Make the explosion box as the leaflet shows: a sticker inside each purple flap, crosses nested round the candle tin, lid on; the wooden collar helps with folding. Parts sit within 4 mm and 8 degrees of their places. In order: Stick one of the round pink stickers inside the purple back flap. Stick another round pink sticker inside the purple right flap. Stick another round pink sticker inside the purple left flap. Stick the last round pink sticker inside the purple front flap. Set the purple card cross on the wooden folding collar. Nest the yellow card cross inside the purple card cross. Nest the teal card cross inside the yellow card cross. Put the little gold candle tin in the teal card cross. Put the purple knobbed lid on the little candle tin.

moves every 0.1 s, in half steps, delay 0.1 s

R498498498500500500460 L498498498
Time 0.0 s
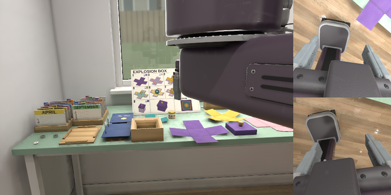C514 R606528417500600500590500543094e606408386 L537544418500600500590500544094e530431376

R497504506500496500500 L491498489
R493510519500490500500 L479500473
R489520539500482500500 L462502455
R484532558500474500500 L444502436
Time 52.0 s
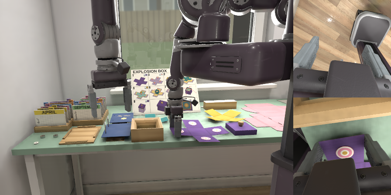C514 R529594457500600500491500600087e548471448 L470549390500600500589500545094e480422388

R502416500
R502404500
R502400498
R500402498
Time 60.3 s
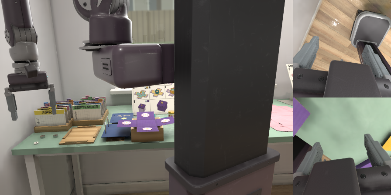C514 R552572474499600499553501584090e548445480 L412549389500600500590500544094e421422387

R604500521500522498500
R602500523501522496500
R602500523501522496500
R602500523500522498500
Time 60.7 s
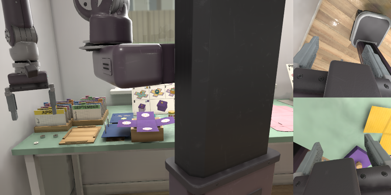C514 R574572479499600499567501574090e572445480 L412549389500600500590500544094e421422387

R602500523500522498500
R604500525500522498500
R602500525502524498500
R600506523502524500500
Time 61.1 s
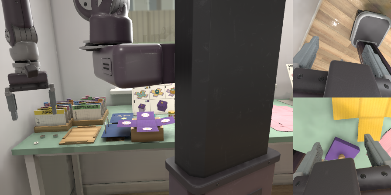C514 R597572484500600499578501562090e590446476 L412549389500600500590500544094e421422387

R598516521500520500500
R579542516500514498500
R551566511
R526562505
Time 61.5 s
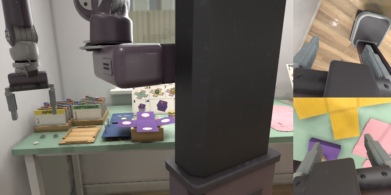C514 R615579488499600500586501551090e603453472 L412548389500600500590500544094e421422387

R508544501
R500522498
R498506498
hold
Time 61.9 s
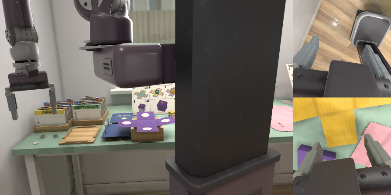C514 R617587488500600500586501551090e606463473 L412548389500600500590500544094e421422387

hold
hold
R500498500500502500500
R500504500
R498514498
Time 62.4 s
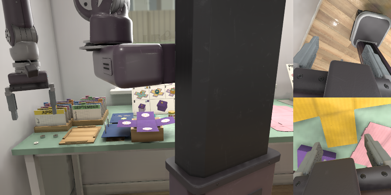C514 R617587488500600500586500550090e605464473 L412548389500600500590500544094e421422387

R496520498
R496520498
R498520498
R500518500
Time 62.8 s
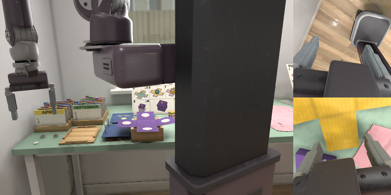C514 R617592488500600500586500550090e606468474 L412548389500600500590500544094e421422387

R500512498
R500504498
hold
hold
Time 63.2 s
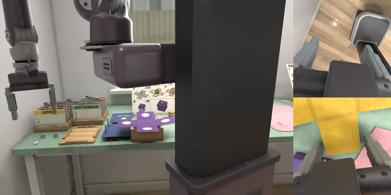C514 R617595488500600500586500550090e606470474 L412548389500600500590500544094e421422387

R498498500500500500481
hold
R500498498
R500498498500500500496
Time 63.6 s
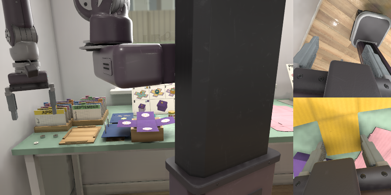C514 R617595488500600500586500551073e605470474 L412548389500600500590500544094e421422387

R500488498
R500470498
R498446498
R491420495
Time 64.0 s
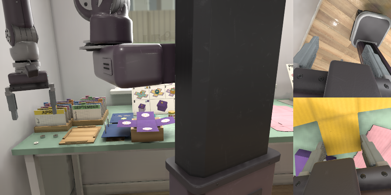C514 R617588488500600500586500550073e605464473 L412548389500600499590500544094e421422387

R475408491500498500500
R454412484500492500500
R430430477498482502500
R411452471498472502500
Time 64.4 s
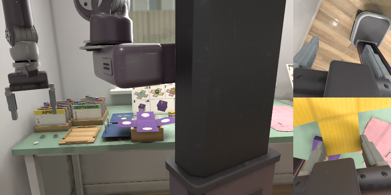C514 R609571486501600501584499554073e600449472 L412548389500600500590500544094e421422387

R401474467500468502500
R397490467500466502500
R396498465498466502500
R396500463500466500500
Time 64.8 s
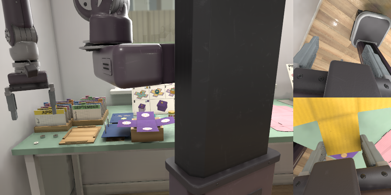C514 R585567478500600500566500575073e583440475 L412548389500600500590500544094e421422387

R396498463500464502500
R396498465500464502500
R396500465500464502500
R398500465500466502500
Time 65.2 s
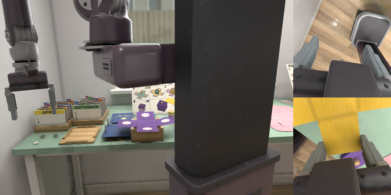C514 R564567472501600500546499589073e567440477 L412548389500600499590500544094e421422387

R398498465499466504500
R398498465499464504500
R398500465499464504500
R398500465499464504500
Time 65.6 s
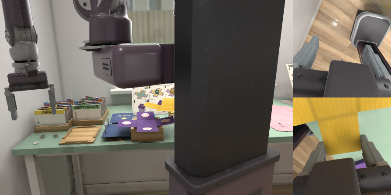C514 R541567465501600500522499598073e541440474 L412549389500600499590500544094e421422387

R403506468500468502500
R413518471498472502500
R436530478498478504500
R473538491
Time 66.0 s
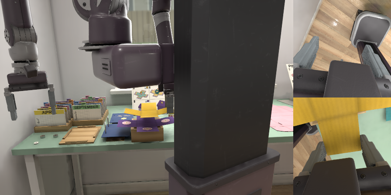C514 R521569458501600500499500600073e518442463 L412549389500600500590500544094e421422387

R496532498
hold
R502502498
hold
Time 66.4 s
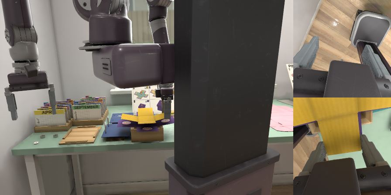C514 R519575458500600500497500600073e514448463 L412549389500600500590500544094e421422387

hold
hold
R502510502
R501520504
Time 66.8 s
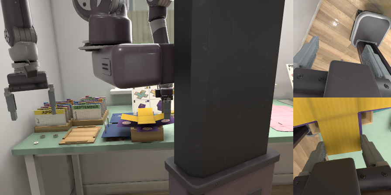C514 R518575458500600500496500600073e514448463 L412549389500600500590500544094e421422387

R501520504
R502516502502498500500
R502508500
R502502498500500500510
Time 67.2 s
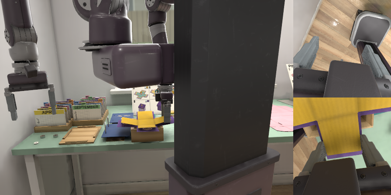C514 R518579459500600500496500600073e513453464 L412549389500600500590500544094e421422387

R502500498500500500509
R502498498500500500500
hold
R502496500
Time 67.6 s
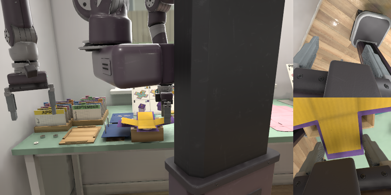C514 R518579458500600500496500600082e513453464 L412549389500600500590500544094e421422387

R502488500
R504480499
R504484499
hold
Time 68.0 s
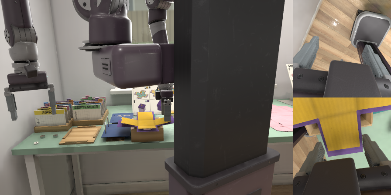C514 R519577458500600500496500600082e513451464 L412549389500600500590500544094e421422387

hold
hold
R502482500500500500496
R503466508
R505474543
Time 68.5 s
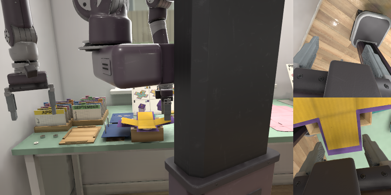C514 R518575459500600500496500600082e514448463 L412549389500600500590500544094e421422387

R506492579
R508500600
R507500606
R507504606e540516533
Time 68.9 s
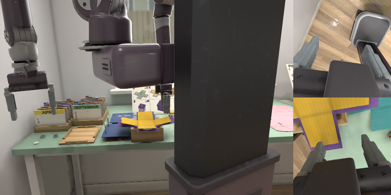C514 R519572474500600500496500600078e522445470 L412549389500600500590500544094e421422387

R506514599e534530533
R506538579e520552533 Le498500500
R505562555
R505562527
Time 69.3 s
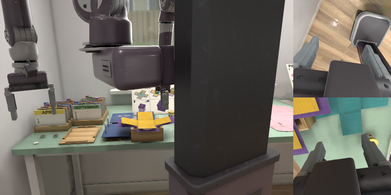C514 R521576495500600499496501600078e529452477 L412549389500600500590500544094e421422386

R503546508
R502524500
hold
R502500498
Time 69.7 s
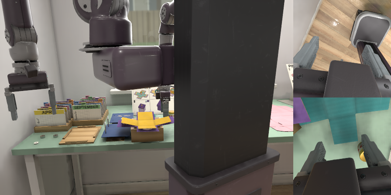C514 R521587499500600499496501600078e529462480 L412549389500600500590500544094e421422386

hold
R500502500
R499510504
R499518508500502500500
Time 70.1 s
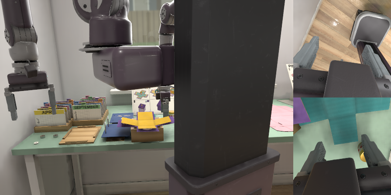C514 R521587499500600500496500600078e529463480 L412549389500600500590500544094e421422386

R499522506
R501524504
R502522502
R502518500
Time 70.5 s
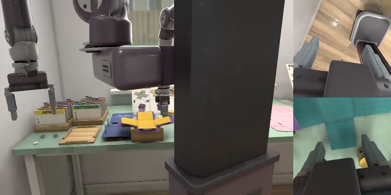C514 R520592500500600500497500600078e529468481 L412549389500600500590500544094e421422386

R500510498
hold
hold
hold
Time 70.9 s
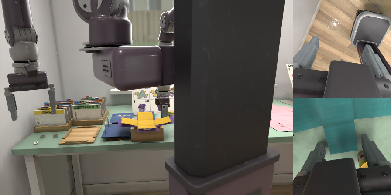C514 R520595500500600500497500600078e528471481 L412549389500600500590500544094e421422386

R502498500502500500479
hold
R502500498
R502500498500500500496
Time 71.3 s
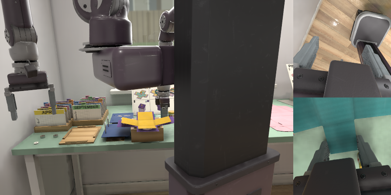C514 R520595500500600501497499600059e528471481 L412549389500600500590500544094e421422386

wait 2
R504492502
R505478507
R504470517
R502468529
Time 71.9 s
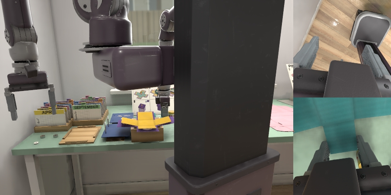C514 R521592502500600501497499600059e529468482 L412549389500600500590500544094e421422386

R502470534
R501472536
R508476531
R523482525
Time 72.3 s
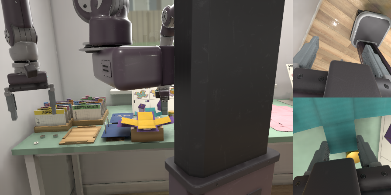C514 R521586508500600500497500600059e531465483 L412549389500600500590500544094e421422386

R536488515
R546494506
R548496502
R548496502
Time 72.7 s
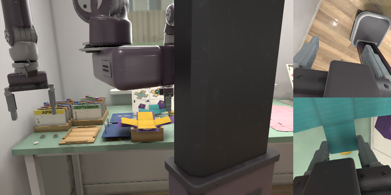C514 R529584512500600500497500600059e538463485 L412549389500600500590500544094e421422386

R540484501
R529462498
R515442490
R503432480498500500500
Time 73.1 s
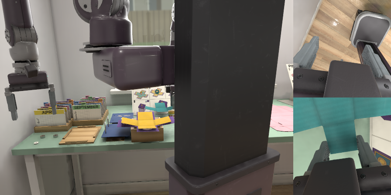C514 R537578512500600501497499600059e543455484 L412549389500600500590500544094e421422386

R487444458
R471468430
R463488411
R460496404
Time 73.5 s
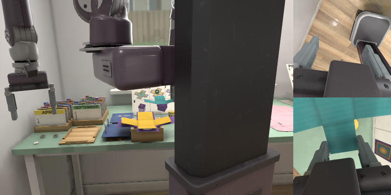C514 R534568504500600501497499600059e540446479 L412549389500600500590500544094e421422386

R460498402
R460498402498498502500
R460498400
R460498400
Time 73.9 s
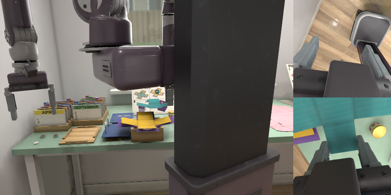C514 R525568483500600501496500600059e530442471 L412549389500600500590500544094e421422387

R463502407500498500500e436500452
R464508415e437508456
R474520436e452522466
R490532468e473534489
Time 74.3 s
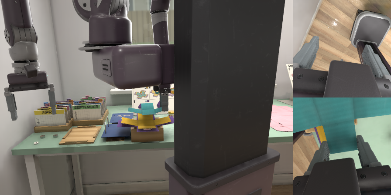C514 R516569462501600501495499600059e516442461 L412549389500600500590500544094e421422387

R499530492e489530505
R502514498e496514503
Re498502500
hold
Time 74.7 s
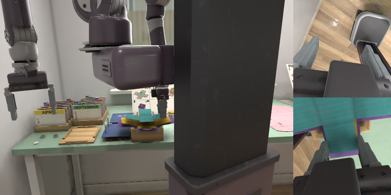C514 R514574458500600500495500600059e512447460 L412549389500600500590500544094e421422387

hold
hold
R502510500
R502518500
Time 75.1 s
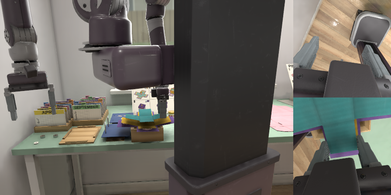C514 R514574458500600500495500600059e512447460 L412549389500600500590500544094e421422387

R502520500
R502514500500500500500
R502508498
R502502498500500500510
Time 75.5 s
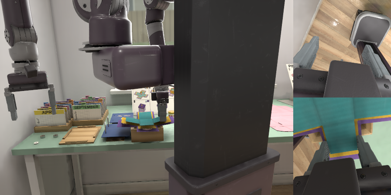C514 R514578458500600500495500600059e511451461 L412549389500600500590500544094e421422387

R502498498500500500509
hold
hold
R502498500
